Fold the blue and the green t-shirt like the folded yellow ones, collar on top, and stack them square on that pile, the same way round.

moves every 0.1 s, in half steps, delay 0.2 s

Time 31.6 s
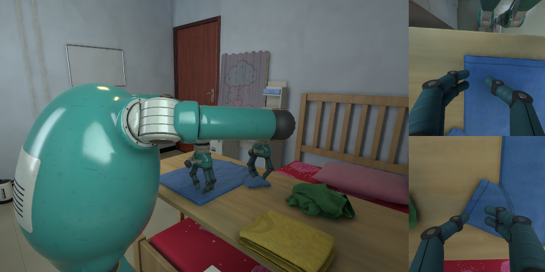C514 R562603482500600500430500571028t500477645i512522646m488522646e553534409 L498603448500600500430500571028t500523645i512478646m488478646e457531510

R500512500e498498504 L502512496
R500510500 L501512498
R502508501500498500500 L501510498
R501512498 L499510497
hold
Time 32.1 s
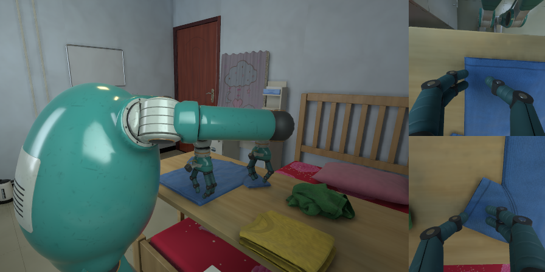C514 R562606483500600501430500571030t500476645i512523647m488523647e552534409 L499606447500600500430500571029t500523645i512477646m488477646e458533508

hold
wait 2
R502502501 L500502500
R502504501 L500504500
R500506500 L500506500
R498506499 L500506500
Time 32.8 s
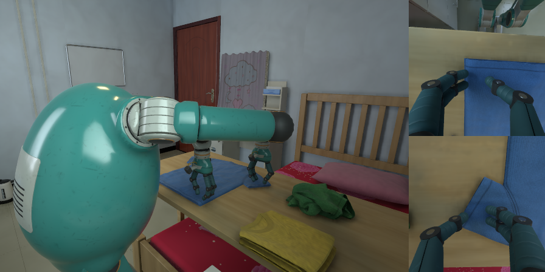C514 R562608482500600500429500571030t500476645i512523647m488523647e552535410 L499608447500600500430500571029t500523645i512477646m488477646e458533508

R500506500 L500506500
R500508500 L500506500
R500508500 L500506500
R500506500 L500506500
R500506500 L500506500
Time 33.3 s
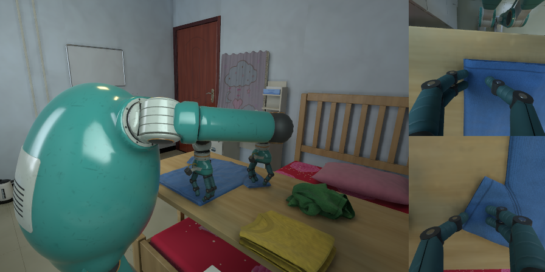C514 R563609482500600500429500571030t500476645i512523647m488523647e552536410 L499609447500600500430500571029t500523645i512477646m488477646e458534508

R500508500 L500506500
R500508500 L500506500
L502506501
L502506501
L502506501
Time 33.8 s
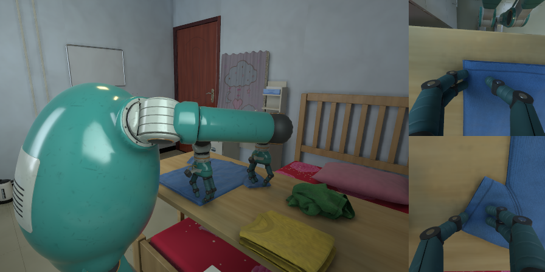C514 R562610483500600500429500571030t500476645i512523646m488523646e552536410 L498611447500600500430500571029t500523645i512477646m488477646e458535508

L502508501
hold
Lt500501501
hold
Rt500500501 Lm500499501
Rt500504500i500496500m500496500 Lt500496501i500504501m500504501
R499506502 L499506502t500496500
R497506503t500505500i500495500m500495500 L498506504t500495500i500504500m500505500
R497506503t500505500i500495500m500495500 L498506506t500494500i500506500m500506500
R497506503i500496500m500496500 L496504505i500506500m500506500
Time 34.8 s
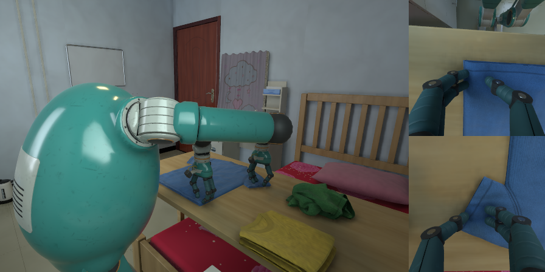C514 R562610483500600500429500571026t500478645i512521646m488521646e552537410 L498611447500600500430500571026t500522646i512479647m488479647e458536508

R497506503t500505500i500496500m500496500 L496504505t500495500m500505500
R497506503t500505500i500496500m500496500 Lt500495500i500506500m500506500
Ri500496500m500496500 L498506504t500495500i500506500m500506500
R497506501t500504500i500496500m500496500 L496506505t500495500i500506500m500506500
R497506503t500504500i500496500m500496500 L496506505t500495500i500506500m500506500
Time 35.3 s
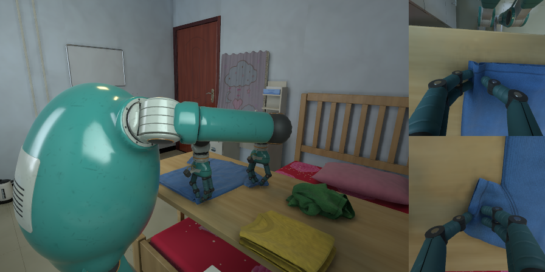C514 R561610484500600500429500571014t500484645i512515646m488515646e552537411 L498611448500600500430500571013t500516645i512486647m488486647e457536509

R497506503t500504500i500496500m500496500 L496506505t500495500i500506500m500506500
R497506503t500504500i500496500m500496500 L496506505t500495500i500506500m500506500
Rt500504500i500496500m500496500 Lt500495500i500506500m500506500
R499508502t500504500i500496500m500496500 Lt500499500i500507499m500507499
Ri500496500m500495500 Lt500492497i500507497m500508497
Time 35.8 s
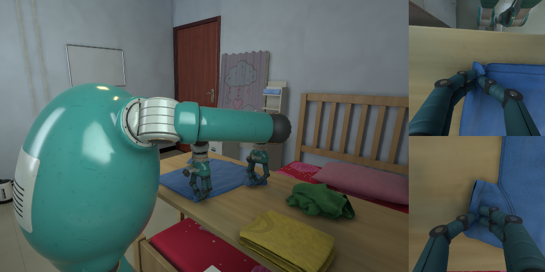C514 R561610485500600500430500571003t500489645i512510646m488510646e551537412 L497611448500600500430500571000t500510646i512493647m488493648e456535510

R500506500t500504500i500496500 Lt500480490i500516492m500517492
Rt500499500i500495500m500495500 L498506504502500501500t500470482i500524486m500524486
Ri500495500m500494500 Lt500469480i500525485m500525485
R501508498i500494500 L500506500
Rt500507498i500495498m500495498
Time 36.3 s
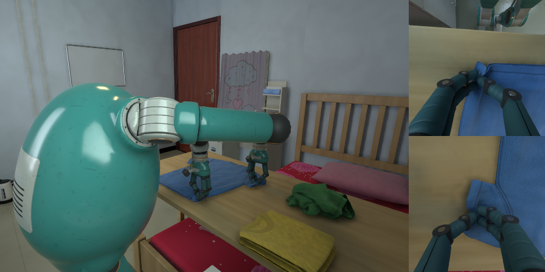C514 R560610485500600500429500571000t500492646i512507647m488506647e551537412 L497611449500600500430500571000t500509646i512495647m488497647e456535510

Rt500519491i500487493m500488493
Rt500529483i500480487m500480487
Rt500531481i500477486m500477486 Lm500523487
R501506498
Rt500529482
hold
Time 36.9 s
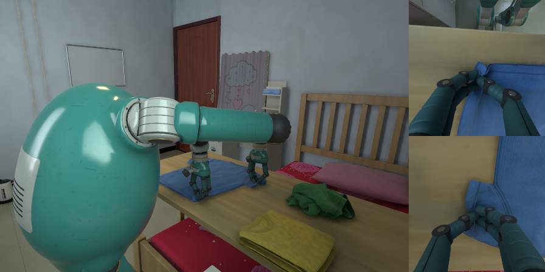C514 R560610485500600500429500571000t500492645i512504646m488504647e551537412 L497611449500600500430500571000t500508645i512496647m488497646e457535510

R500500500 L500502500
R500488500 L499498502
R497476503 L497494501
R495470507500502500500 L497488501
R493468508 L497486501
R492468510 L498488504
R491468511 L496488505
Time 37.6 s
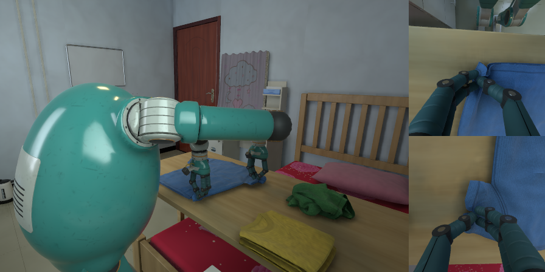C514 R560606485500600500430500571000t500492645i512504646m488504647e552535412 L496610449500600500430500571000t500508645i512496647m488497646e456534510

R488468514 L496486505
R482468517 L493486506
R478470521 L493488506
R477472525 L493490508
R475474529 L492490510497500501500
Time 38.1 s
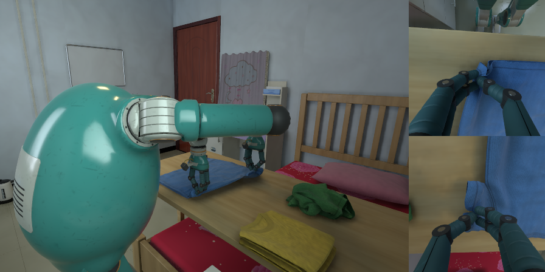C514 R556596489500600500430500571000t500492645i512504646m488504647e551531414 L495606450500600501430500571000t500508645i512496647m488497646e455532512

R473478528 L490492509
R474484526 L491494507
R476488527 L493494508
R474490526 L493494508
R475492524e489490526 L493496508
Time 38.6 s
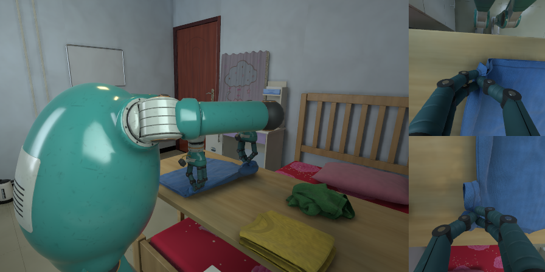C514 R549589497500600500430500571000t500492645i512504646m488504647e549529421 L493603453500600499430500571000t500508645i512496647m488497646e454531515

R477492525 L493498508
R479494524 L493498508
R481498520 L493498506
R486498514 L496500505
R493500506
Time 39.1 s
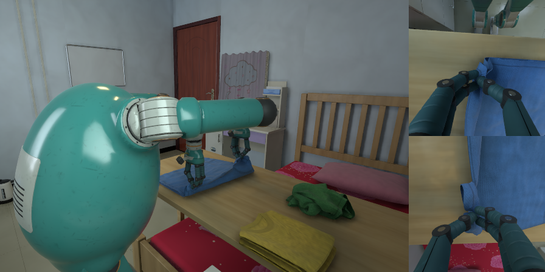C514 R542587503500600500430500571000t500492645i512504646m488504647e546527428 L491602455500600499430500571000t500508645i512496647m488497646e452530518

hold
R500502500 L500500500
hold
hold
hold
R493500508 L497500503
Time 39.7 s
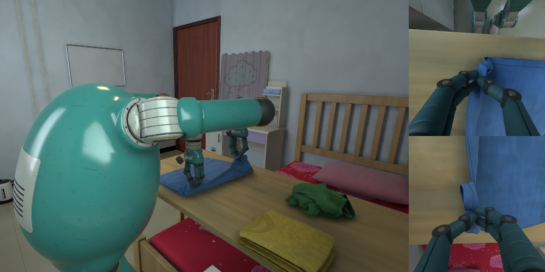C514 R541587505500600500430500571000t500492645i512504646m488504647e545527430 L490602455500600499430500571000t500508645i512496647m488497646e451530519

R484502517 L491500505
R478502523 L490502509
R477504525 L490502509502500501500
R476506527 L490502509
R473508528 L490502509
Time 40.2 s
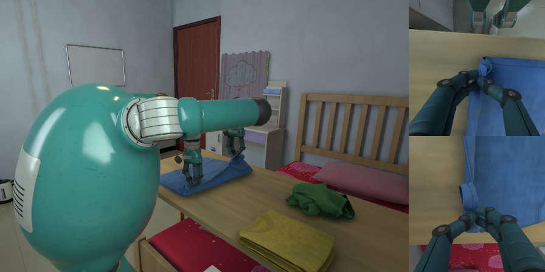C514 R537587508500600500430500571000t500492645i512504646m488504647e543528433 L489602457500600500430500571000t500508645i512496647m488497646e450530520

R473510528 L490504509
R473514528 L490504509
R473520528 L491506507
R474526526 L493510508
R476530522 L493510508
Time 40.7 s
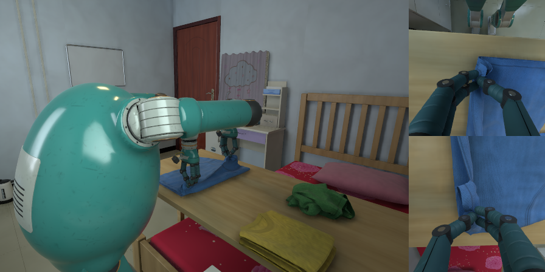C514 R530590516500600500430500571000t500492645i512504646m488504647e537530441 L486603459500600500430500571000t500508645i512496647m488497646e448530522

R478532521 L493510506
R484534519 L496512505
R488534514 L496512505
R490534509e489512511 L497512503
R490532509 L497510503
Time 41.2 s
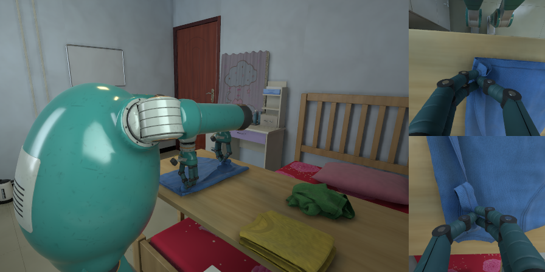C514 R524599522500600500430500571000t500492645i512504646m488504647e531534447 L484606461500600500430500571000t500508645i512496647m488497646e447532524

R493528506 L497510501
R496526505 L499510502
R497516503
hold
hold
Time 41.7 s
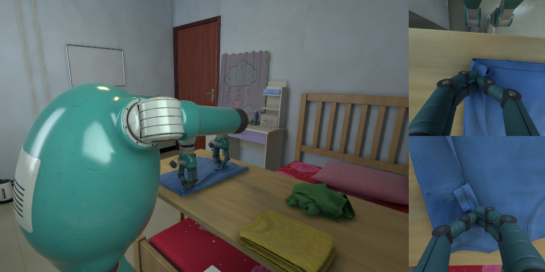C514 R522607524500600500430500571000t500492645i512504646m488504647e528538450 L484608461500600500430500571000t500508645i512496647m488497646e446533524

R503490497 L501496498
R507482494 L502492496
R507476492 L504488495
R507478492 L507490494
R510480491 L507492492
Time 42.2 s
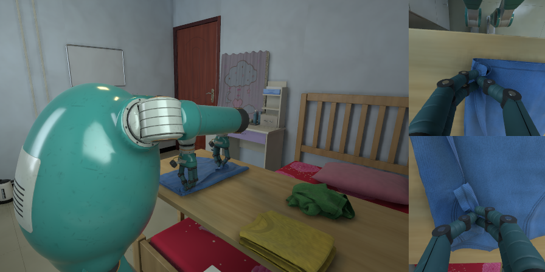C514 R523604523500600500430500571000t500492645i512504646m488504647e529538449 L484607461500600500430500571000t500508645i512496647m488497646e447533524

R513484488 L508492490
R516492483 L511496489499500497500e508492490
R519498480 L514500486
R519504480 L514502486
R516508483 L512504486
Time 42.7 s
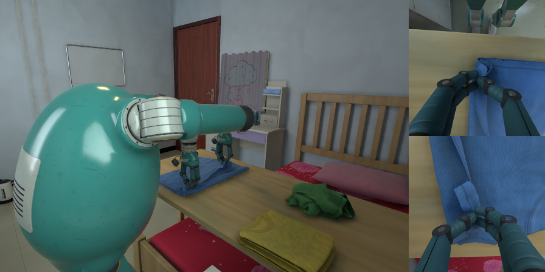C514 R526600519500600500430500571000t500492645i512504646m488504647e533535446 L487605458501600500430501571000t500508645i512496647m488497646e448531522

R510512491 L507506492
R503516497 L503508499
R497520503 L499510502
R493522506 L497512501
R493524508 L497512501
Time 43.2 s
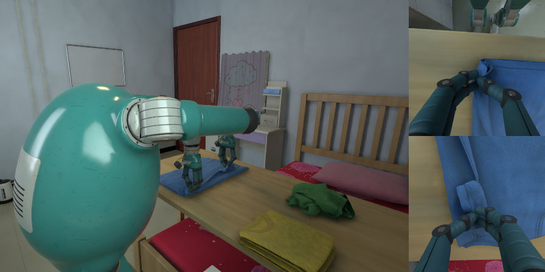C514 R529603517500600500430500571000t500492645i512504646m488504647e535536443 L489607456501600500430501571000t500508645i512496647m488497646e451532520

R493522506 L497510503
R496514505500498500500 L499506502
hold
hold
hold
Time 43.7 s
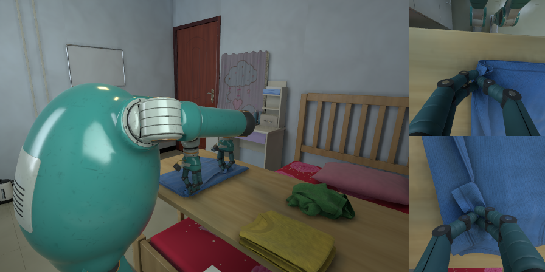C514 R528608518500600500429500571000t500492645i512504646m488504647e533539444 L488609457501600500430501571000t500508645i512496647m488497646e450534520

R503486497 L500496500
R505472493e512478492 L500490500
R507462492e513472490 L502486501
R510462491500502500500 L503488499
R511462489 L503488499501500503500
R512466486 L502490496
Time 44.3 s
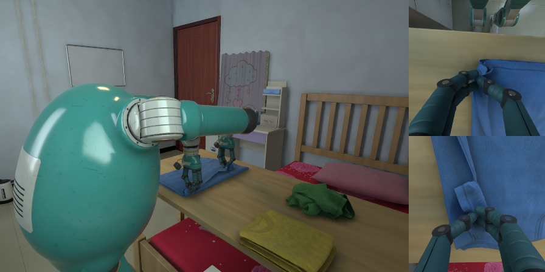C514 R529603517500600500429500571000t500492645i512504646m488504647e535536443 L489607457501600500430501571000t500508645i512496647m488497646e450533520

R516466483 L504490495
R519468480 L506490496
R522472477 L506492496
R526474474 L507494494
R533478468 L508496490
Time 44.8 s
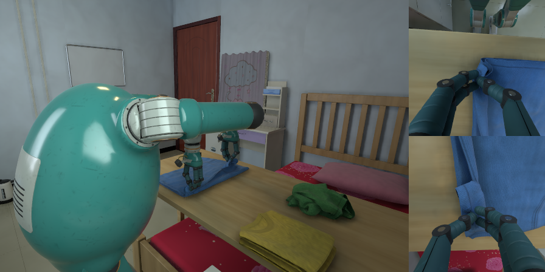C514 R533594513500600500430500571000t500492645i512504646m488504647e539531438 L489605456500600500430500571000t500508645i512496647m488497646e451531519

R537480463 L509498489
R536488461 L509498489
R536492461 L510498491
R537502461e518492460 L507502492
R537510461 L507504492
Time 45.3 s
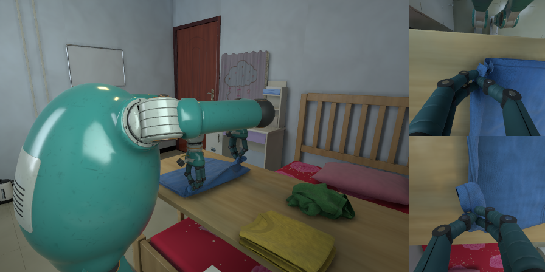C514 R541588504500600500430500571000t500492645i512504646m488504647e545528429 L492603453500600500430499571000t500508645i512496647m488497646e453531516

R536518461 L507506494
R535524462 L507506494
R533528466 L507508494
R528530468 L505508493
R523530475 L504508495
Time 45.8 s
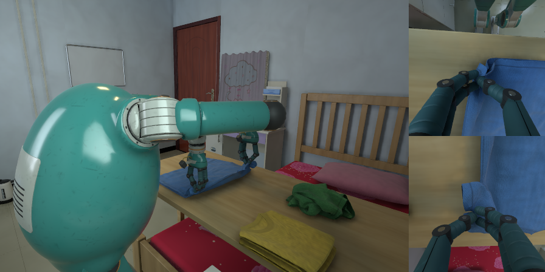C514 R552591493500600500430500571000t500492645i512504646m488504647e550529419 L494604451500600500430499571000t500508645i512496647m488497646e455532514

R520530478 L504508495
R516532481 L504510495
R515534485 L503512497
R512534486 L503512497
R510536487 L503512497
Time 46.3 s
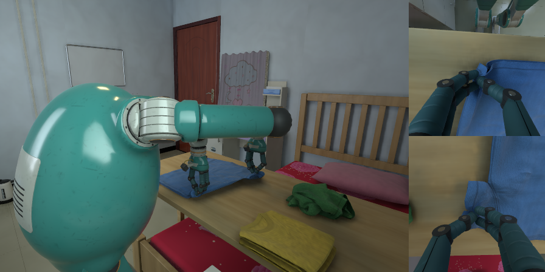C514 R558600486500600500430500571000t500492645i512504646m488504647e552532412 L495607450500600500430499571000t500508645i512496647m488497646e456533512

R507534492 L503512497
R505530493 L501512498
R503516497 L500508500
R503506499
L500500500
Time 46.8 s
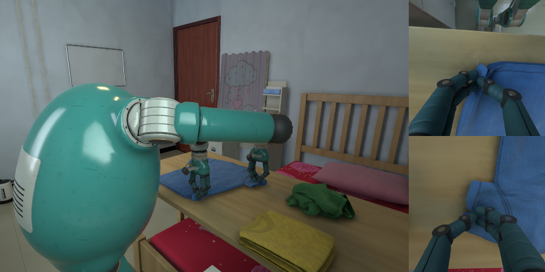C514 R561609484500600500430500571000t500492645i512504646m488504647e552537411 L496610449500600500430500571000t500508645i512496647m488497646e456536511

hold
Ri500478487 Lt500471481i500524486m500522487
R501502498t500519489i500486492m500486492 L503500499t500480488i500515491m500513492
R504502495t500501497i500503498m500504498 L504502495t500499496i500497497m500495498
Rt500487500i500515500m500516500 L504502495t500512500i500485499m500483500
R504500495t500484501i500518500m500518500 L504502495t500515501i500483500m500481501
R504502495t500483502i500518501m500517501 L504502495t500516502i500484501m500482501
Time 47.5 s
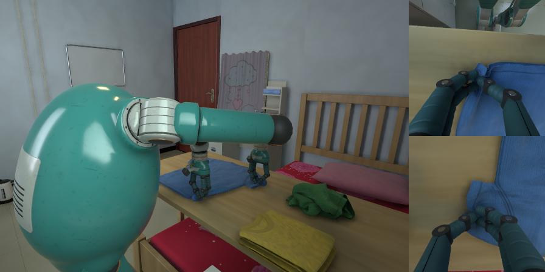C514 R561610483500600500430500571000t500493645i512505646m488504646e552537410 L496611449500600500430500571000t500508645i512495646m488497646e456536510

R504502495t500493501i500508501m500508501 L504500495t500507501i500492501m500492501
R503502497m500502500 L504500495t500502500i500498500m500498500
R503500497e501492498 L503502497t500499500
R504502495t500504499i500497499m500497499 L503502497t500497499i500501500m500502500
R504502495t500508498i500494499m500494499 L503502497t500494498i500504499m500504499
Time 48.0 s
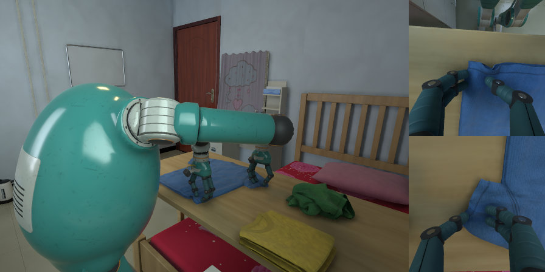C514 R562610482500600500430500571029t500477645i512523646m488522647e552537409 L497611448500600500430500571028t500523646i512478646m488478647e457536509

R503502497 L503502497t500492498i500505499m500505499
Ri500496499 Lt500495499
Lt500498500i500502500m500502500
Rt500500501i500499500
Rt500498501i500500501 Lt500501501
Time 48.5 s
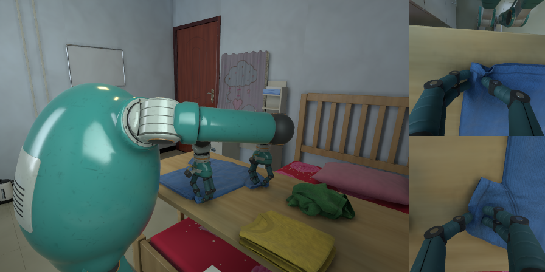C514 R563610481500600500430500571016t500484644i512517646m488517645e552537409 L498611447500600500430500571017t500516644i512482645m488482646e458537508

Ri500501501m500501501
Lt500501501
hold
R500498500 L500496500i500499501m500499501
R500490500t500499501 L500488500t500501501
R500480500t500498501m500501500 L500482500t500502501
R503474499 L499478497
R504476500 L500476496
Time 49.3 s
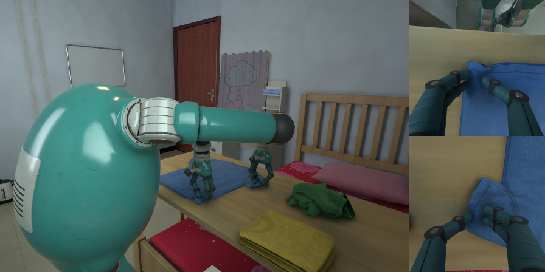C514 R563609481500600500430500571017t500483645i512517646m488517646e552536409 L498610447500600500430500571018t500517645i512482646m488482647e458536508

R506480500 L502480494498498499500t500501500
R510486497 L501486492
R516490493 L501488487500500500500e506486490
R521492491 L502490484
R523496492 L505494483
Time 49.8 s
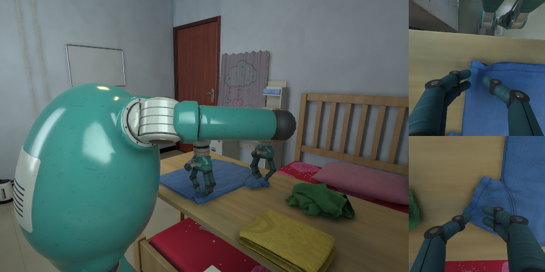C514 R565603481500600500430500571019t500481645i512517646m488518646e553533408 L498604445500600499429500571021t500519646i512482647m488482647e458533508

R520500493 L502498484
R512500496 L501498492
hold
hold
R498506499 L499506502
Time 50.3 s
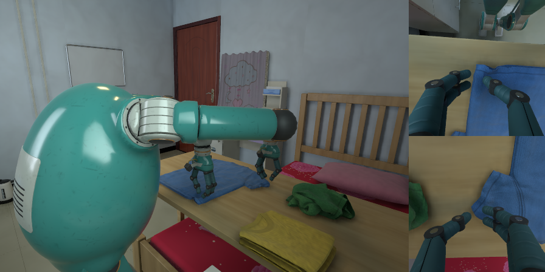C514 R570602479500600500430500571019t500481645i512517646m488518646e553533407 L499603442500600500429500571021t500519646i512482647m488482647e460532505

R498512499 L499514502
R499516497 L499518502
R499518497 L499518502
R497520497 L501518503
R497520497 L502520501
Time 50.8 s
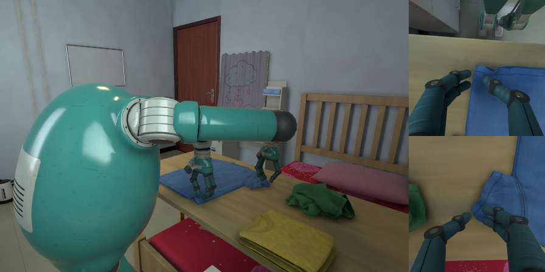C514 R570605479500600500430500571019t500481645i512517646m488518646e553534407 L499606442500600500429500571021t500519646i512482647m488482647e459533505

R500516496 L500518500
R499512497 L499514502
R499508497 L499508502
hold
R500500500
